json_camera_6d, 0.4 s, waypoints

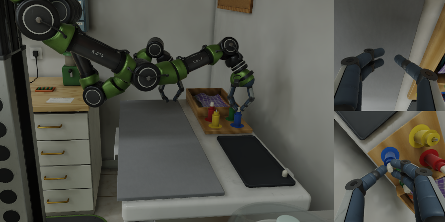R 287 -17 1290, -2 94 34, -92 -15 36, 6, tips 0 -13 145, 12 11 147, -12 10 147. L 17 -57 1445, -2 94 34, 99 -3 13, 19, tips 0 18 145, 12 -17 146, -12 -17 146. Base. Camera 513, 2 -94 -34
{"right": {"position": [0.287, -0.017, 1.290], "rotation": [-0.391, 0.302, -0.870, -0.920, -0.148, 0.362], "gripper": 0.006, "thumb": [0.000, -0.013, 0.145], "index": [0.012, 0.011, 0.147], "middle": [-0.012, 0.010, 0.147]}, "left": {"position": [0.017, -0.057, 1.445], "rotation": [-0.130, -0.337, 0.932, 0.991, -0.025, 0.129], "gripper": 0.019, "thumb": [0.000, 0.018, 0.145], "index": [0.012, -0.017, 0.146], "middle": [-0.012, -0.017, 0.146]}, "base": [0.000, 0.000, 0.000]}

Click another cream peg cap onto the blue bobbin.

{"right": {"position": [0.286, -0.020, 1.289], "rotation": [-0.391, 0.302, -0.869, -0.920, -0.147, 0.362], "gripper": 0.000, "thumb": [0.000, -0.009, 0.144], "index": [0.012, 0.009, 0.146], "middle": [-0.012, 0.009, 0.146]}, "left": {"position": [0.017, -0.057, 1.445], "rotation": [-0.130, -0.339, 0.932, 0.991, -0.025, 0.129], "gripper": 0.019, "thumb": [0.000, 0.018, 0.145], "index": [0.012, -0.017, 0.146], "middle": [-0.012, -0.017, 0.146]}, "base": [0.000, 0.000, 0.000]}
